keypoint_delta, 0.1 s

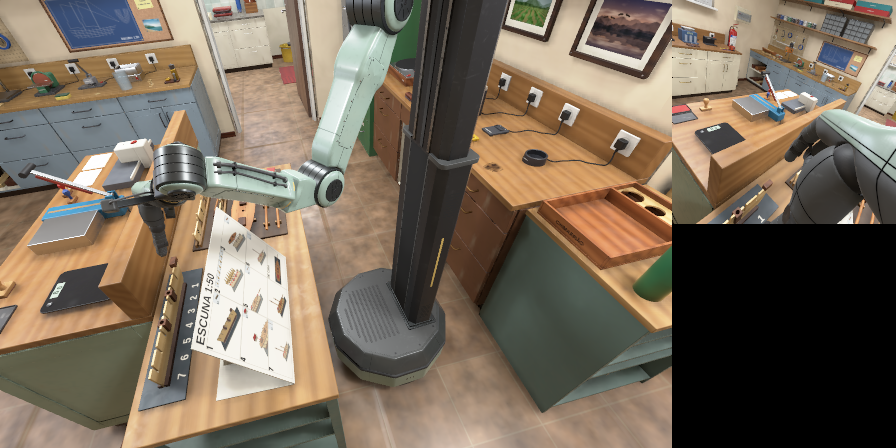R -430 438 474, -35 93 -8, -59 -15 80, 61, tips 20 0 149, 20 108 150, 8 53 90, -13 48 80. Base. Camera 796, -5 68 73, 100 7 0

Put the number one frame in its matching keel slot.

R475520548513507529512504502t500507500i500492500m500500501r500500500
